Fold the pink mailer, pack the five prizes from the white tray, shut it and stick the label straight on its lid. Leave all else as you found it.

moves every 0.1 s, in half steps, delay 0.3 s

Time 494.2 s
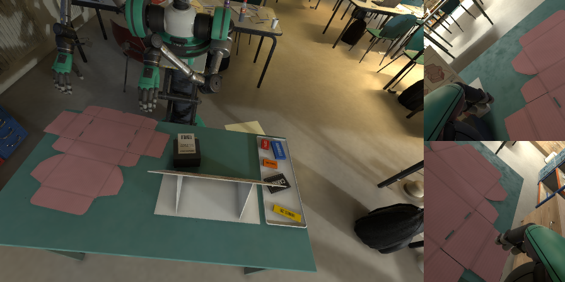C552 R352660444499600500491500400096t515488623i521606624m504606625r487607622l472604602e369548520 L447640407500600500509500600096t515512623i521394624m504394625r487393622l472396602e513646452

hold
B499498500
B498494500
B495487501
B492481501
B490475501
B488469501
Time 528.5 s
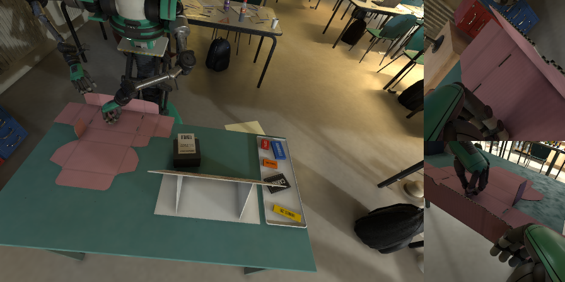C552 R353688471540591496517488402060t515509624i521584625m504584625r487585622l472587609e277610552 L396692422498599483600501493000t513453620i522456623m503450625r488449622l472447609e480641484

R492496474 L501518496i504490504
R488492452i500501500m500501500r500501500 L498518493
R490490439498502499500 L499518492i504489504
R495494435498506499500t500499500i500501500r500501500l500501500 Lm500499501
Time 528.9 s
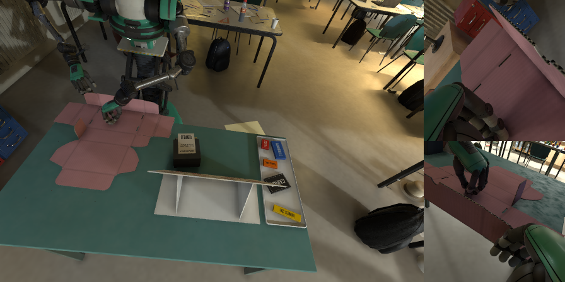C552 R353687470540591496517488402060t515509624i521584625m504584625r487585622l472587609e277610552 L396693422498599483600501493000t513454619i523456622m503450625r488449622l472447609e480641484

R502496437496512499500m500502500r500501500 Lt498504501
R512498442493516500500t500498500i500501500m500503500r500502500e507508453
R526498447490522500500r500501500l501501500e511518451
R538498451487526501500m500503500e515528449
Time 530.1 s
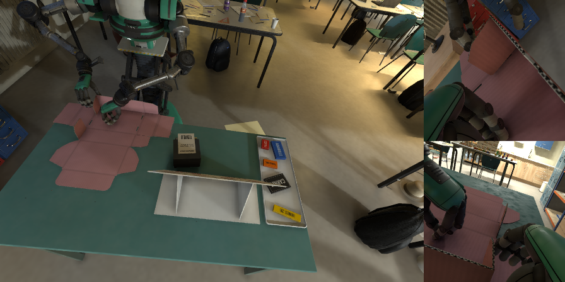C552 R368686444535588468486471405062t516508624i521585625m504586625r487585622l473588609e284624525 L395693421498598483600501493000t511455619i523456622m503450625r488449622l472447609e478641483

R512502501500486500500t501522495i500486498m500491499
R508498499500488500500t501509499i500494500m500496500r500494500l500495500
R504498498500490500500t502507499i500494500m500495500r500492500l500492500
R502498497500490500500t502503500m500496500r500491500l500491500
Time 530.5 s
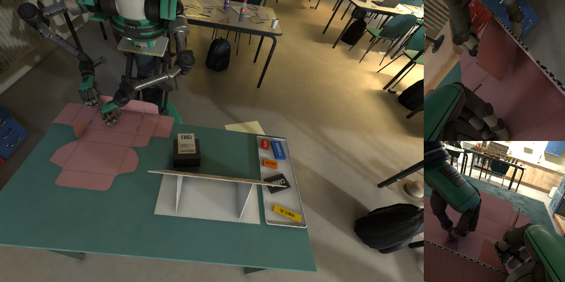C552 R372686444537588471494471405038t515525623i521575625m504580624r487580622l473582609e286625523 L395693421498598483600501493000t511456619i523456622m503450625r488449622l472447609e478641483

R502500497500490500500m500495500r500493500
R503500500500490500500t501502500l500496500
R503500500500490500500t501499500i500501500m500500501r500498500
R503500500500490500500t500502500i500499500m500499500r500497500l500497500
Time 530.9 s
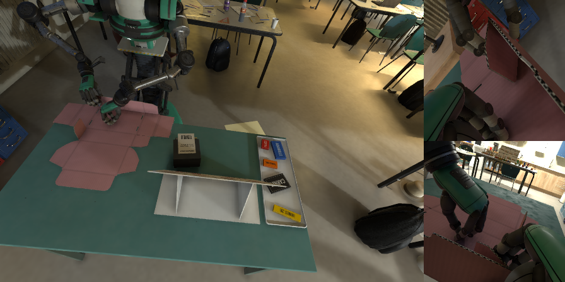C552 R373686445540588473502470404027t515529623i520569625m504573624r487571622l473572609e285624523 L395693421498598483600501493000t511456619i523456622m503450625r488449622l472447609e478641483

R503500500500490500500t501506499i500497500m500498500r500498500
R501500498501490498500t501509498i500496499m500497499
R501498498503490500500t501509498i500496499
R500498497502490501500t501510498i500495499m500497500r500498500l500498500
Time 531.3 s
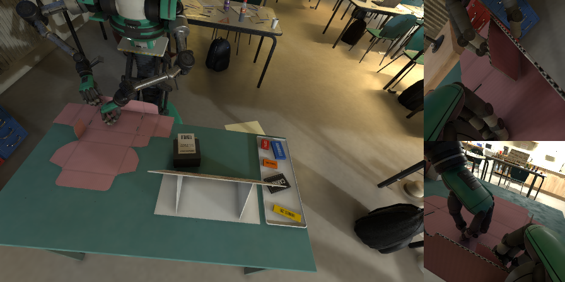C552 R374686445541588476509470405026t515529623i520569625m504571625r487567622l473569609e285623524 L395693421498598483600501493000t511456619i523456622m503450625r488449622l472447609e478641483

R500498497500490500500t501510498i500495499m500497500
R500498497500490500500t501512497i500494499m500497500
R500500497500490500500t501513495i500493498m500497499
R500500497500492500500t501515494i500492498
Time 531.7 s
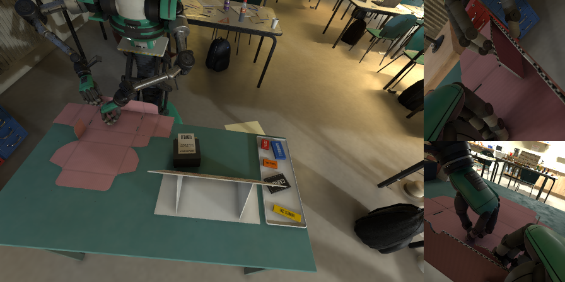C552 R374685445543588480516471406018t516533623i520565624m504568624r487565622l473567609e284621524 L395693421498598483600501493000t511456619i523456622m503450625r488450622l472447609e478641483

R498500499500494500500t501515494i500492498m500497499
Rt501515493i500491497
R500498497t501514494
Rt501517493i500486496m500495499r500496500l500496500
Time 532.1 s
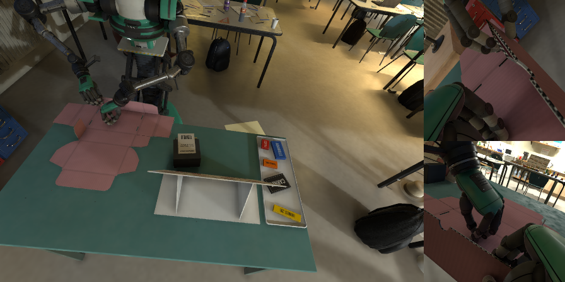C552 R374685446544588482521471407009t517539621i520561624m504565624r487564622l473566609e284620524 L395693421498598483600501493000t511456619i523456622m503450625r488450622l472447609e478641483

hold
Rt500518492i500485495m500496499r500496500l500496500
Rt500519492i500484494m500497500r500497500l500497500
Rr500497500
Rm500498500l500498500
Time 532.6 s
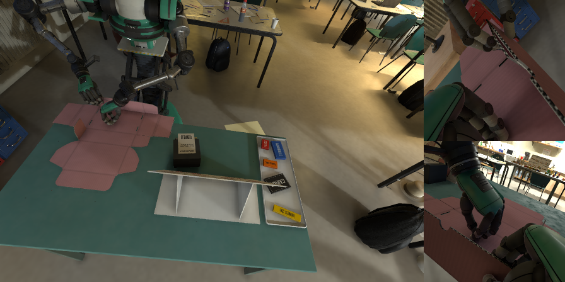C552 R374685446544588483522471407005t517541621i520561625m504559622r487561622l473563609e284619524 L395693421498598483600501493000t511456619i523456622m503450625r488449622l472447609e478641483

Rt500520491i499483494m500498500r500498500l500498500
hold
hold
Rt500521491i500482493m500499500r500499500l500499500
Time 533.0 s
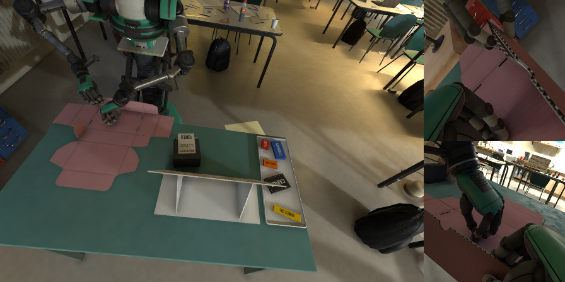C552 R374685446544588483522471407003t517541622i521561625m504556622r487558622l473560609e284619524 L395693421498598483600501493000t511456619i523456622m503450625r488450622l472447609e478641483

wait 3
R501502496t499518492i500483494r500499500l500499500
Rt499513495i500488496
R500502493t500504499i500496499
R499502492t499500500i499500500m500501500r500501500l500501500
Rt500500499i500501500m500502500r500502500l500502500
R498504493t499501499i500500499m500501500r500501500l500501500
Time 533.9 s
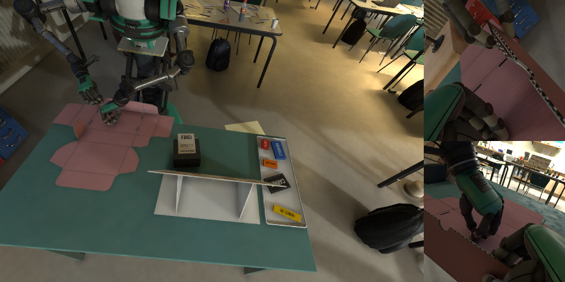C552 R374685446544588483522471407002t517541622i521561625m504554622r487555622l472557609e284619524 L395693421498598483600501493000t511456619i523456622m503450625r488449622l472447609e478641483

R498504493t499501499i500500499m500501500r500501500l500501500
R498502493t499499500i500503500m500503501r500504500l500504500
R495502494t498490500i500508500m500509501r500511500l501509500
R493500492t497491501i501505500m500506501r500508500l500507500
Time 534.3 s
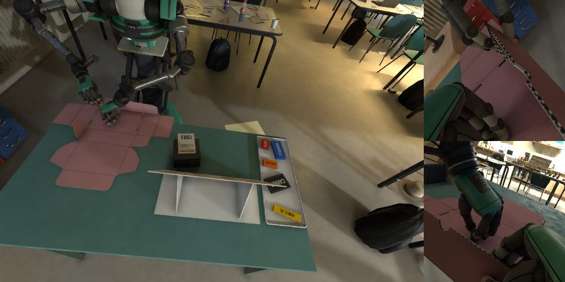C552 R373685445544588483522471407006t518538623i520563625m504556622r487557622l472558609e284619523 L395693421498598483600501493000t511456619i523456622m503450625r488449622l472447609e478641483

R489498495t497485501i501507500m500510501r500509500l500511500e497488500
R486496495t497489501i500502500m500506501r500504500l500506500
R485494494t497486500i500506500m500509501r500508500l500508500
R485494494t498492500i500504500m500505501r500504500l500504500
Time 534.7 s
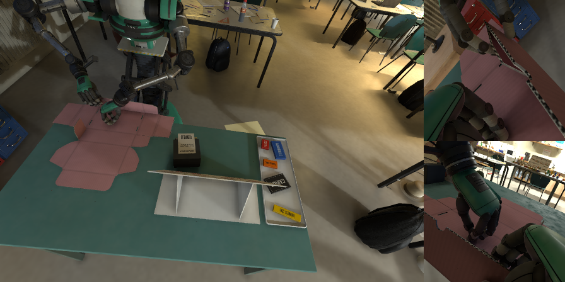C552 R373685444544588483522471407017t517532623i520568625m504561623r487564622l473565609e284619523 L395693421498598483600501493000t511456619i523456622m503450625r488449622l472447609e478641483

R485494494t499491500i500506500m500507501r500507500l500506500
R485494494t501500500i500504500
R485494497t501501500i500505500m500506500r500506500l500506500
R483494500t501501500i500505500m500505500r500504500
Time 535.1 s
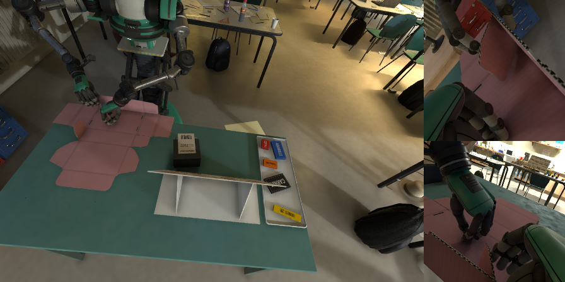C552 R370683443544588483522471407043t514515624i521574625m504572625r487573622l472575610e283616524 L395693421498598483600501493000t511456619i523456622m503450625r488449622l472447609e478641483

R476492510t501498500i500505500m500505500r500505500l500505500
R469492519t501498500r500503500
R464490526t500496500i500504500m500505500r500505500l500504500
R463492527500500500500t500498500i500501500m500503500r500502500
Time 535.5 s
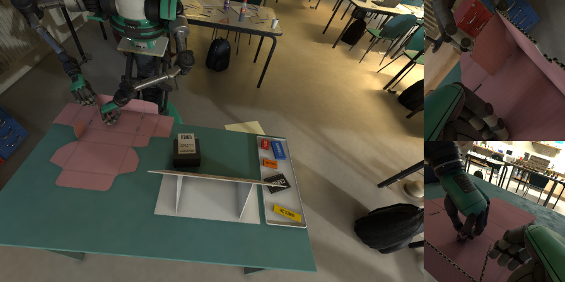C552 R366682443544588483522471407051t514514624i521580625m504579625r487579622l472581610e282615526 L395693421498598483600501493000t511456619i523456622m503450625r488449622l472447609e478641483

R462498529496502502500t500495500i500503500m500505500r500505500l501502500
R464506526490504503500t500498500i500501500m500502500r500502500l500502500
R472516522486506502500t500497500i500502500m500503500r500503500l500502500
R479522515483506503500l500502499
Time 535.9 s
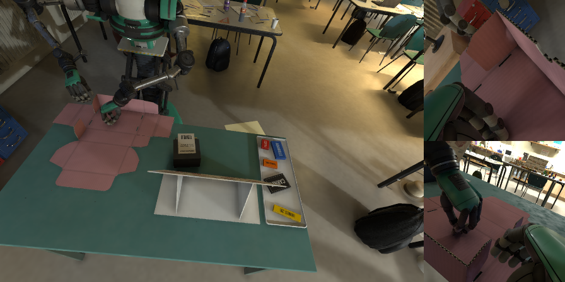C552 R359680448544588482522470407059t515510624i521585625m504584625r487584622l472586610e279612535 L395693421498598483600501493000t511456619i523456622m503450625r488449622l472447609e478641483

R483524510482506501500
R483526510479508502500t500498500i500502500m500501500r500501500l500502499
R478532514475510504500
R475534517470510503500i500501500
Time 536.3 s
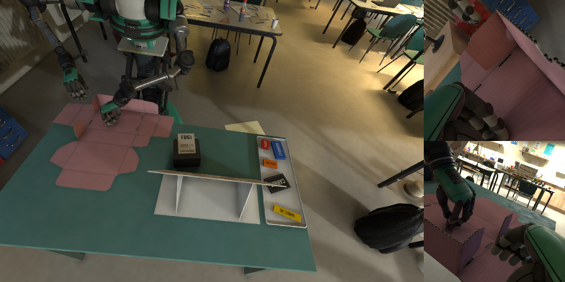C552 R353682453542587473519462409065t515507624i521586625m504587625r487587622l472589609e277613544 L395693421498598483600501493000t511456619i523456622m503450625r488449622l472447609e478641483

R473540520468512504500i500501500m500501500r500501500
R475544521465512504500
R472546522464514506500t500499500m500501500r500502500l499505499
R472546522462514505500r500501500l499504499
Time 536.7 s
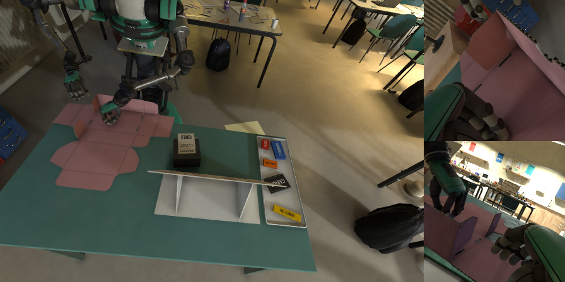C552 R348688455537581455515447416067t515506624i521588625m504588625r487588622l473587610e277616547 L395693421498598483600501493000t511456619i523456622m503450625r488449622l472447609e478641483

R469548522464514506500t500498500i500501500m500501500r500501500l499504499
R469550522464514506500t500499500
R470550520464514506500t500498500i500502500m500502500r501501500l500501499
R471552519465514507500i500501500
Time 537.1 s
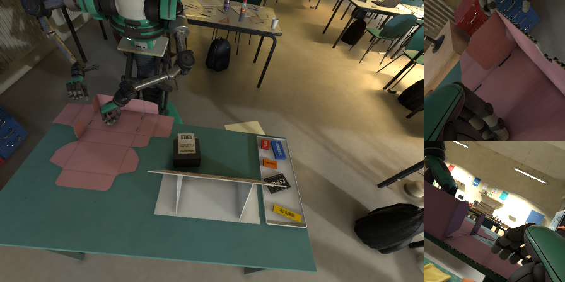C552 R342696459529568432510428432069t515505624i521589625m504589625r487590622l472590609e279623545 L395693421498598483600501493000t511456619i523456622m503450625r488449622l472447609e478641483

R470562503474510506500r500501500
R472572484486506502500
R477556464494504501500
R487530451
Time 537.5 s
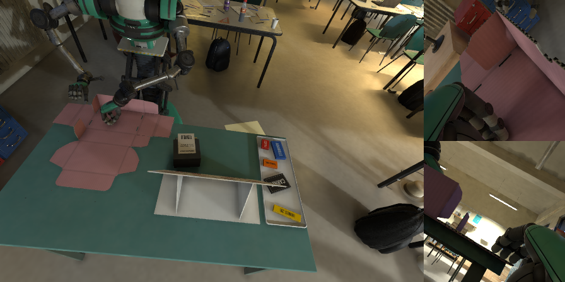C552 R335706464519548415508413452072t515503624i521590625m504590625r488590622l473590609e284636542 L395693421498598483600501493000t511456619i523456622m503450625r488449622l472447609e478641483

R491510444
R494504444
R497500460
R499500482
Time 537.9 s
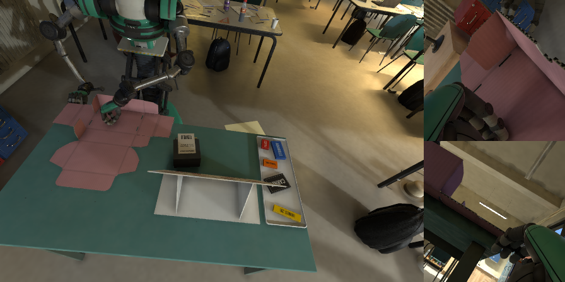C552 R331716458516542411507409459073t515503624i521590625m504591625r487591622l473589609e291647538 L395693421498598483600501493000t511456619i523456622m503450625r488449622l472447609e478641483

hold
hold
R495464494504496501500
R491428489509492501500
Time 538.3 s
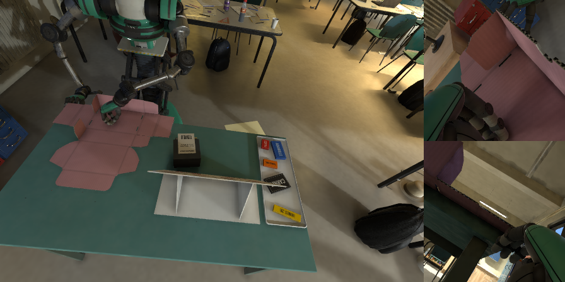C552 R330717450516542411508409458073t515503624i521590625m504591625r487591622l473589609e293648535 L395693421498598483600501493000t511456619i523456622m503450625r488449622l472447609e478641483

R494408491510490503500 L504516501
R504408498510488503500
R516410499512488504500
R525412496512490504500
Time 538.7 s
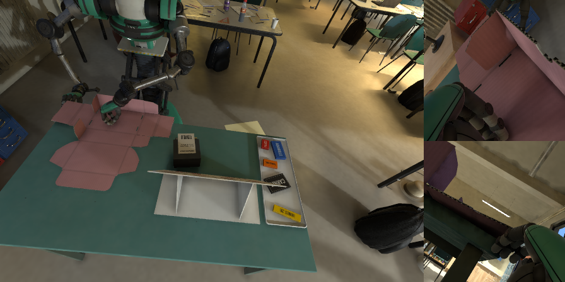C552 R329710449518545413509411456073t515503624i521590625m504591625r487591622l473589609e288641537 L395693421498598483600501493000t511456619i523456622m503450625r488449622l472447609e478641483

R540418497512490504500i500501500
R550424497510490503500
R558432495510492503500
R565438493512492504500i500502500
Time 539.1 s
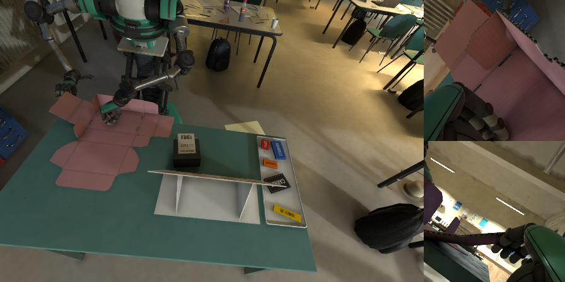C552 R332691449523553418515415449072t515503624i521590625m504591625r487591622l473589609e280626543 L395693421498598483600501493000t511456619i523456622m503450625r488449622l472447609e478641483

R574448494512492504500
R576456494512492504500
R575470495510492503500
R567480497509494504500
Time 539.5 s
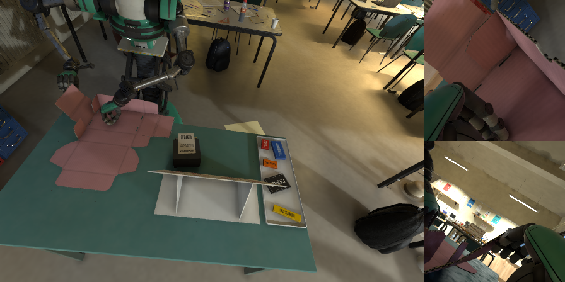C552 R344677448526561425520420443073t515503624i521590625m504591625r487591622l473589609e278619546 L395693421498598483600501493000t511456619i523456622m503450625r488449622l472447609e478641483

R541492498i501501500
R516498499
R501500498
R500500497501500498500
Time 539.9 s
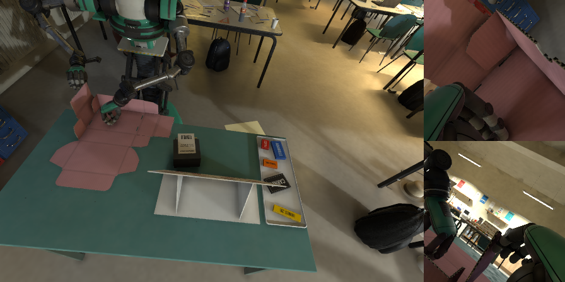C552 R359670448528567431525426438073t515503624i520591625m504591625r487591622l473589609e279621542 L395693421498598483600501493000t511456619i523456622m503450625r488449622l472447609e478641483

hold
hold
Ri501500500
hold
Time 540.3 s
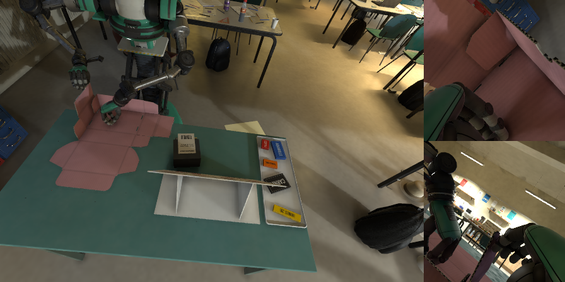C552 R361670448528568432525426437073t515503624i521591625m504591625r487591622l473589609e279621542 L395693421498598483600501493000t511456619i523456622m503450625r488449622l472447609e478641483

R498502499
R497502498i500499500
hold
Li503491504
hold
Lt498502501
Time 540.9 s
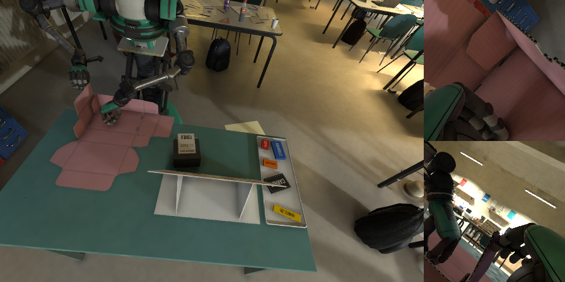C552 R361670448528568432525426437073t515503624i522591625m504591625r487591622l473589609e279621542 L395693421498598483600501493000t511456619i523455622m503450625r488449622l472447609e478641483

R484506505498500499500i500499500m500499500 Lm501500500
R450512518494502498500
R436516530492502497500t500503500r500498500l499502500
R449512532494502498500t500508500i500497500m500498500
R469508529497502498500t501516500i500493500m500496500r500495500l500499500 L506508499
